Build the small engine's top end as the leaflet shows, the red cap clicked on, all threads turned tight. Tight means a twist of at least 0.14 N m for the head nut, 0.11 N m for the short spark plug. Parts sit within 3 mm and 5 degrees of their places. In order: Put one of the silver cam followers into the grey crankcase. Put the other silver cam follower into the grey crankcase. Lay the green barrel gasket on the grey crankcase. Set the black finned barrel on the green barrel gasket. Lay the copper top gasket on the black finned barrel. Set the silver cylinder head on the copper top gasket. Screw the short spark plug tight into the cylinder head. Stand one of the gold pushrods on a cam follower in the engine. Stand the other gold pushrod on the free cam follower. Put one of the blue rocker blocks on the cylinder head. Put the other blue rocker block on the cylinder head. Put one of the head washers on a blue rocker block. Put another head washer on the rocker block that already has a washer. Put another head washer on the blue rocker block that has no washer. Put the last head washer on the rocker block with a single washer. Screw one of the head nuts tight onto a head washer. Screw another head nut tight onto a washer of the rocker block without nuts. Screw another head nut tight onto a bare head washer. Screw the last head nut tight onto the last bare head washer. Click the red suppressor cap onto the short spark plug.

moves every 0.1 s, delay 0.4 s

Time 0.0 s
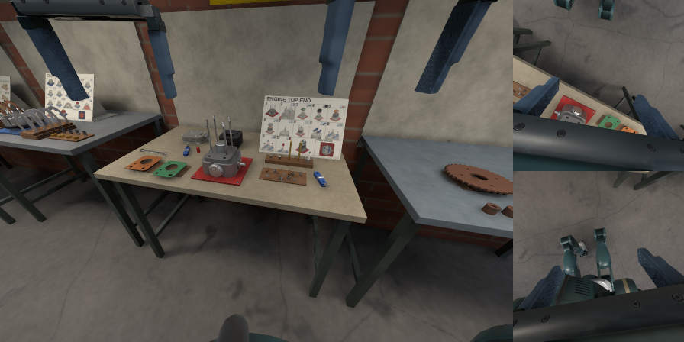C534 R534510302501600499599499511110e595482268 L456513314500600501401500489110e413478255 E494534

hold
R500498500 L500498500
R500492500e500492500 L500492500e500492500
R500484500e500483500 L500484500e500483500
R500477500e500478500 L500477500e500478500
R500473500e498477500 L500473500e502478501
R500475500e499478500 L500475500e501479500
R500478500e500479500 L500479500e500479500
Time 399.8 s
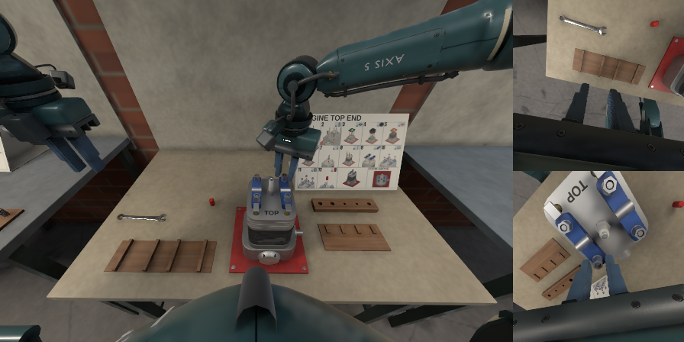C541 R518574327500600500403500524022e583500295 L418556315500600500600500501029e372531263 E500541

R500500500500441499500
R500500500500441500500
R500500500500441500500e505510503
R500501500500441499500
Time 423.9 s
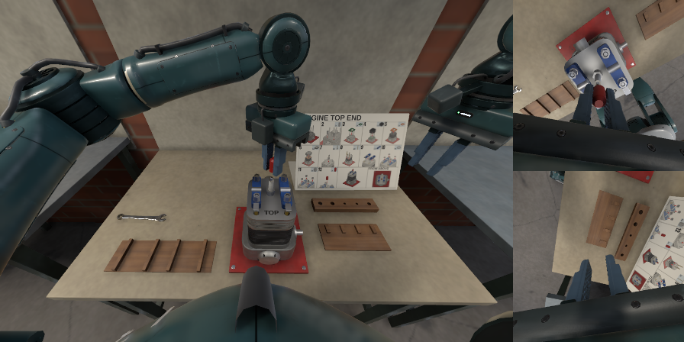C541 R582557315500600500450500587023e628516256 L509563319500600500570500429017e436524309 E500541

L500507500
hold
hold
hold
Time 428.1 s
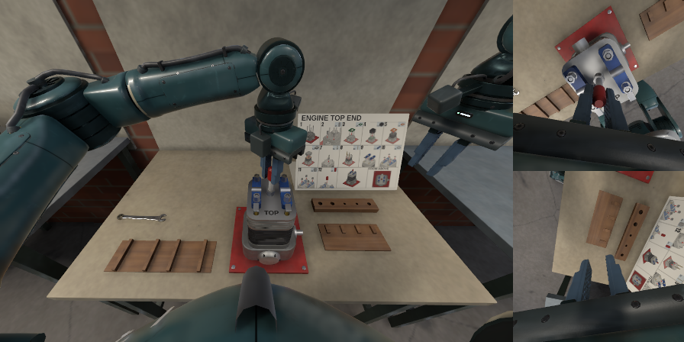C541 R582557315500600500450500587023e628516256 L509567319500600501570500429017e435527310 E500541

L500502500
L500503500
L500503500
L500503500500500499500
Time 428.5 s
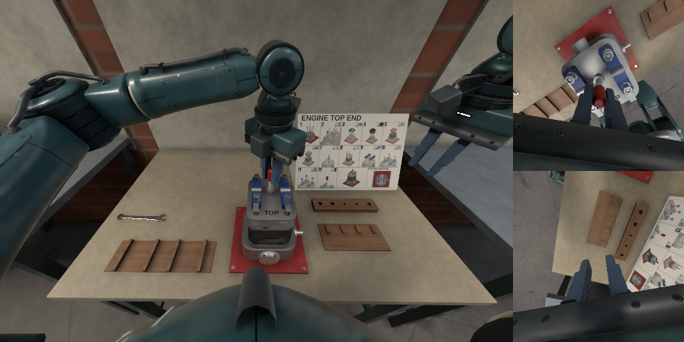C541 R582557315500600500450500587023e628516256 L509568319500600501570500429017e435527310 E500541

L500504500
L500503500
hold
hold
L500502500
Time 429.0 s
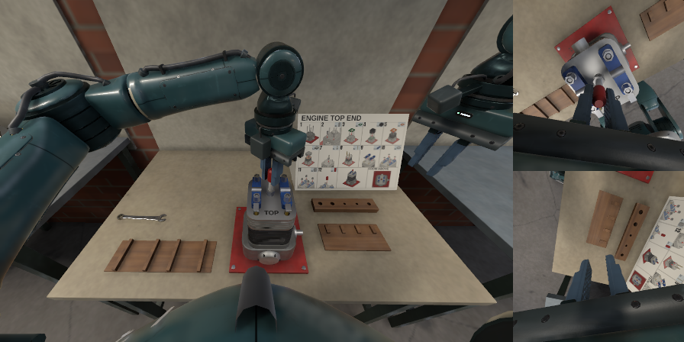C541 R582557315500600500450500587023e628516256 L509568319501600501570500429017e434527310 E500541

L500500500
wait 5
L500502500
L500505500
L500507500
L500509500
L500512500
L500514500
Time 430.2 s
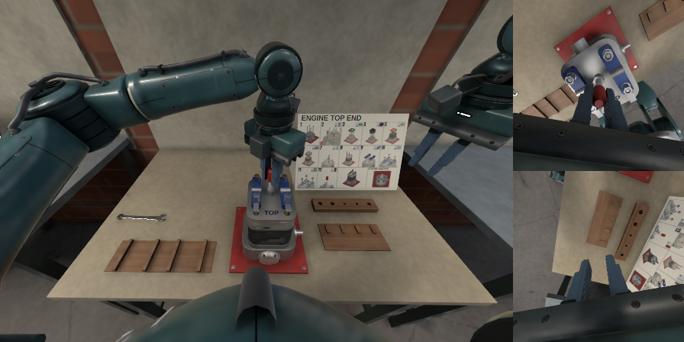C541 R582557315500600500450500587023e628516256 L509568319501600501570500429017e434528310 E500541

L500516500
L499518500
L499518500
L499515500
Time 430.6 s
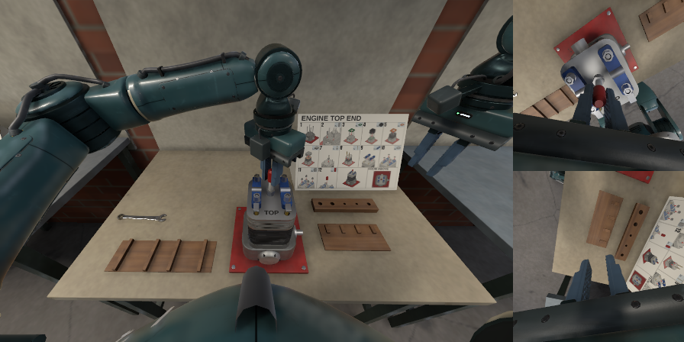C541 R583557315500600500450500587023e628516256 L509569319502600502570500429017e434528310 E500541

L499517500
L499517500
L499514500
hold
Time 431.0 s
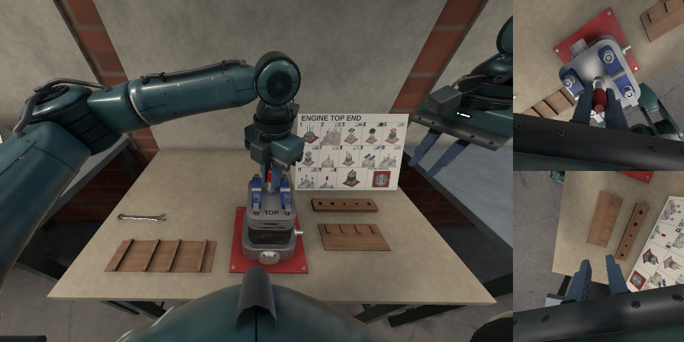C541 R583557315500600500450500587023e628516256 L509571319502600502570500429018e434529310 E500541

hold
hold
L499504500
L499499500
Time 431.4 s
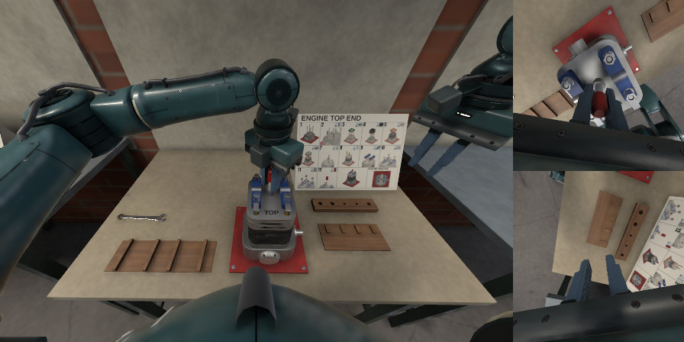C541 R582557315500600500450500587023e628516256 L509573319502600502570500429017e434531311 E500541

L499498500
hold
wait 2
L500500500500500500500
hold
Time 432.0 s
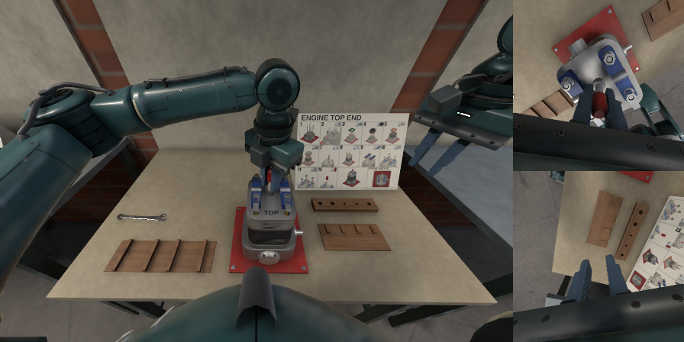C541 R582557315500600500450500587023e628516256 L509573319501600501570500429017e434530310 E500541

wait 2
L500500500500500500505
hold
L500500500500500500510
hold
L500499500500500500504
L500490500
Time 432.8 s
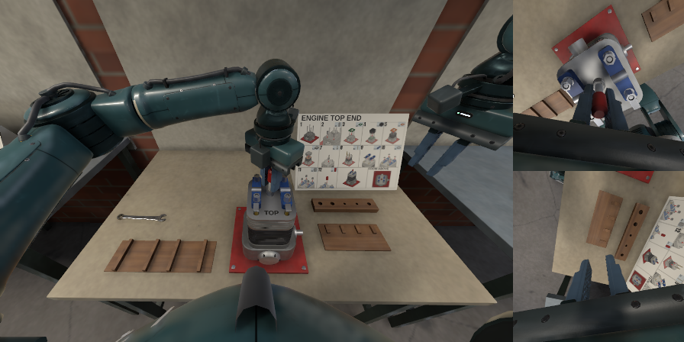C541 R582557315500600500450500587023e628516256 L509573319501600501570500429017e434530310 E500541

L500478500
L499470500500499500500
L498468500499498500500
L490465501499494500500e493471492
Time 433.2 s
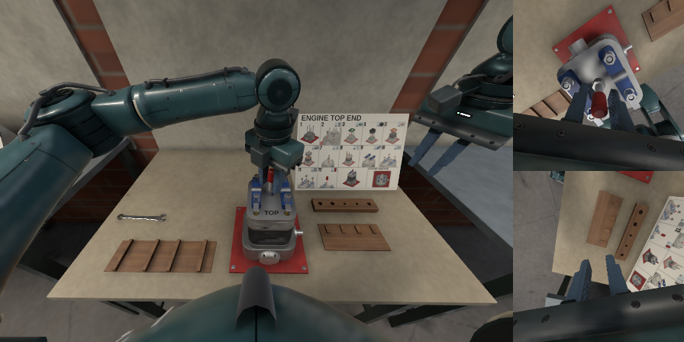C541 R582557315500600500450500587023e628516256 L509571319501600501570500429030e434530310 E500541

L480461500500490500500e483465488
L466465499500487500500e470467484
L455476498500486500500e460478482
L448486498500486500500e454491482
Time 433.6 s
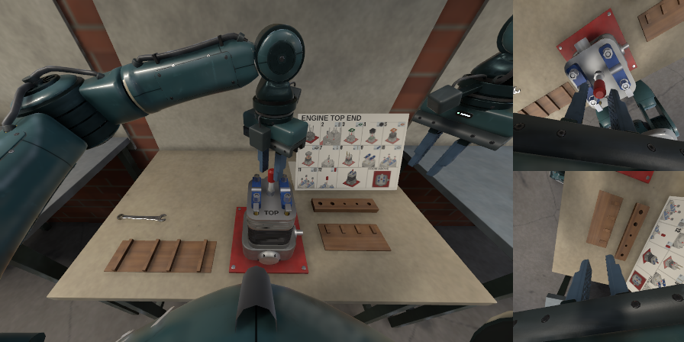C541 R582557315500600500450500587023e628516256 L508560319501600500572499431030e434521308 E500541

L446493498499486501500e453497480
L446498498499487501500e453495475
L446502497499487500500e454500473
L445503497499486500500e456507473
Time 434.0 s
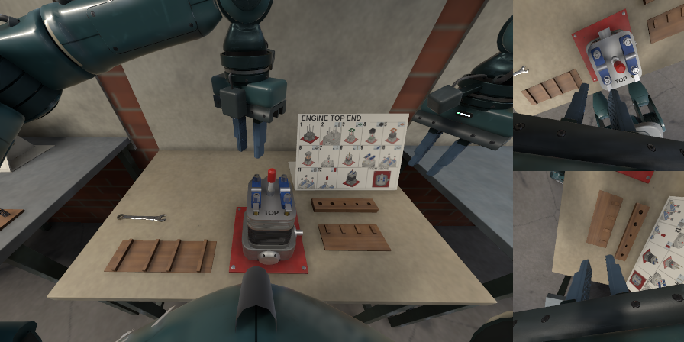C541 R582557315500600500450500587023e628516256 L492547318501600501584500446030e418512301 E500541

L445504498499486501500e460511473
L445504498500487501500e463513471
L445504498500487501500e465515470
L445505498500486501500e469515469
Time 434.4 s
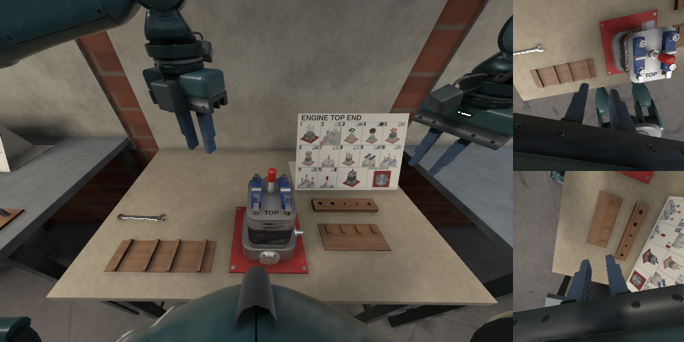C541 R582557315500600500450500587023e628516256 L469546317501600501593499464030e398512290 E500541

L446506498499486501500e472516469
L447508497499488501500e475516468
L448510497500491500500
L458512498500495500500
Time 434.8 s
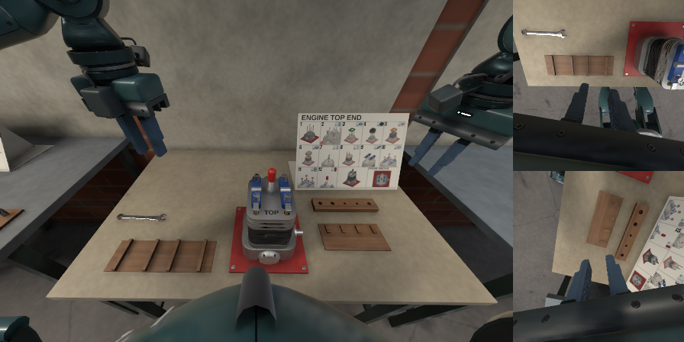C541 R582557315500600500450500587023e628516256 L445548317501600501599500483030e383518277 E500541

L472513499
L486510500
L496504500500500501500
hold
